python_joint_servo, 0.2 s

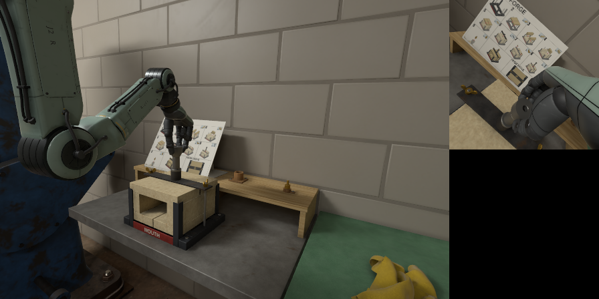R joints -23 -3 129 2 -89 -1, 475 200 1074, 0 3 -100, 90 43 1, 37, tips 19 27 149, 31 84 150, 7 83 150, -13 51 67. Torso joints 824. Base. Camera 27 -512 1222, 69 70 -17, 72 -70 4
arm.servo_j([-0.402, -0.044, 2.248, 0.042, -1.548, -0.017])
arm.gripper.move(0.037)
arm.move_thumb(0.019, 0.027, 0.149)
arm.move_index(0.031, 0.084, 0.150)
arm.move_middle(0.007, 0.083, 0.150)
arm.move_ring(-0.013, 0.051, 0.067)
torso.move(0.824)
base.move(0.000, 0.000, 0.000)

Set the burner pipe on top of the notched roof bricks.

arm.servo_j([-0.401, -0.044, 2.252, 0.042, -1.552, -0.017])
arm.gripper.move(0.024)
arm.move_thumb(0.019, 0.030, 0.148)
arm.move_index(0.031, 0.082, 0.149)
arm.move_middle(0.007, 0.082, 0.149)
arm.move_ring(-0.013, 0.051, 0.068)
